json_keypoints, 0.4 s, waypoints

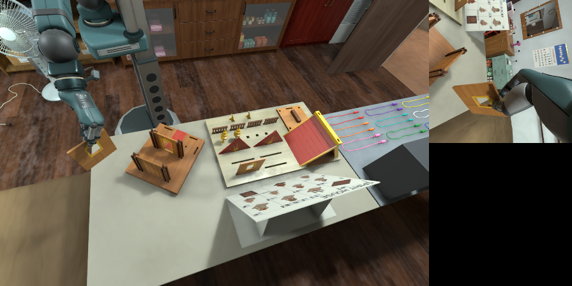R 207 722 1112, 46 20 -86, -39 92 1, 0, tips 15 38 124, 16 54 125, 7 45 63. Base. Camera 67 1131 1588, -31 -45 -84, -88 46 8
{"arm": {"points": [151.4, 697.5, 1215.8, 210.4, 712.6, 1111.9, 202.7, 731.0, 1112.1], "thumb": [15.2, 37.6, 123.8], "index": [16.3, 54.1, 125.2], "middle": [6.7, 45.4, 62.9]}, "base": [0.0, 0.0, 0.000]}

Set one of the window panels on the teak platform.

{"arm": {"points": [-2.3, 714.1, 1189.0, 52.1, 744.0, 1085.8, 40.5, 760.2, 1086.3], "thumb": [15.9, 44.3, 121.8], "index": [17.3, 47.3, 123.4], "middle": [6.7, 45.5, 62.9]}}
